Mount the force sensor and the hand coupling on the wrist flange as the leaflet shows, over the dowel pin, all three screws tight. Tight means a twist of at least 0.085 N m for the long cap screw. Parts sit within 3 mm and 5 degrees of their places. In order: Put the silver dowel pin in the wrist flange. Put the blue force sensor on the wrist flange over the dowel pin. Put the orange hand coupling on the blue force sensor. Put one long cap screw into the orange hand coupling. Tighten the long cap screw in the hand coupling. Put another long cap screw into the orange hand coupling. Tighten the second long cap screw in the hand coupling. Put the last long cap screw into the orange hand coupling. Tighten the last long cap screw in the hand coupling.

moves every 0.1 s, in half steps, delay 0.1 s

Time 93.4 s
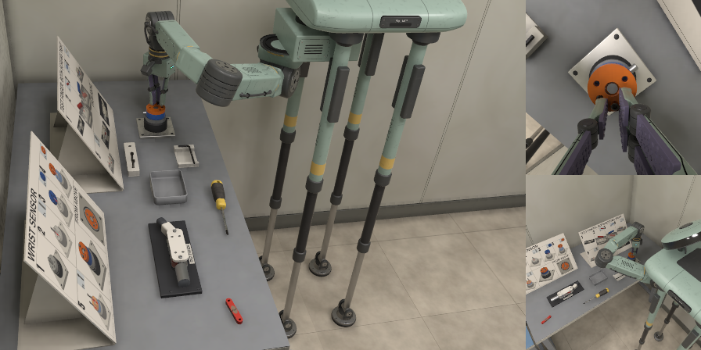C536 R448741673500600500409500542013e495680595

hold
hold
R500500500500508500500
R500500500500550500500
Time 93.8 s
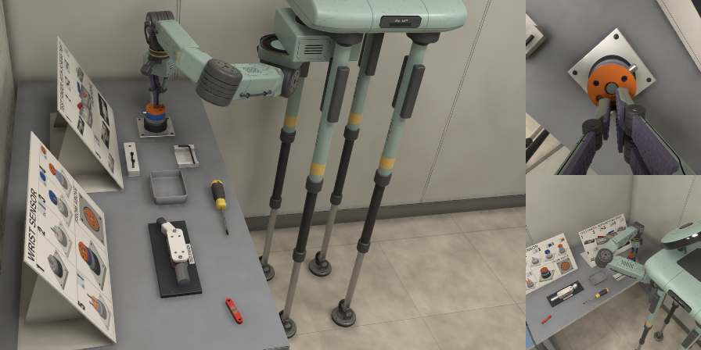C536 R448740673500600500409500542006e495680595

R499500497500594500500
R499500497500618500500
R498500499500624500500
R498500499500624500500e482552496
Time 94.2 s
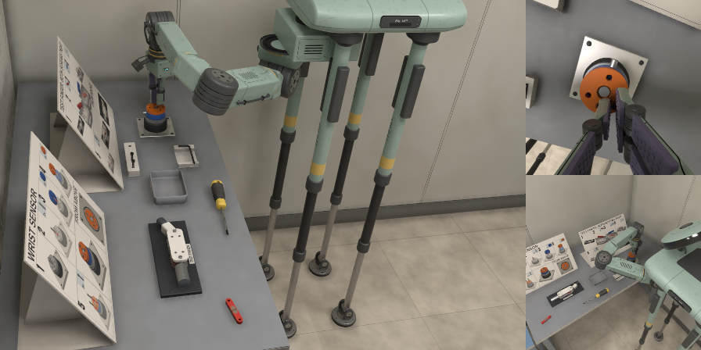C536 R448740673500600500453500588006e493686594

R498500499500624500500e485540499
R498500499500622500500e496510501
R498500499500622500500
R497500501500624500500e499494502
